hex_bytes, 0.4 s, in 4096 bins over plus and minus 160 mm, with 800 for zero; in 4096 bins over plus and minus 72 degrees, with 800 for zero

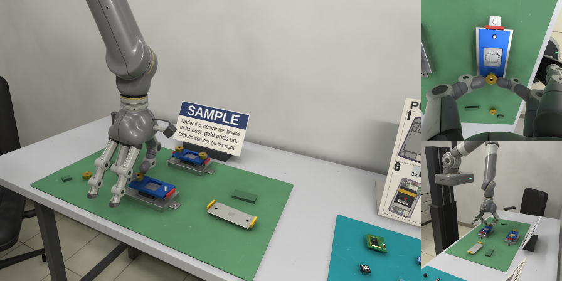R -157 379 617, 0 100 0, -43 0 -91, 20, tips 0 -24 158, 30 115 165, 0 19 160, -30 115 164. Camera 1254, 2 41 91, 100 -6 0

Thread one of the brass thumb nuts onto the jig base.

8088047FE7FA80528DD828008008008008307D580080C8008008387E0
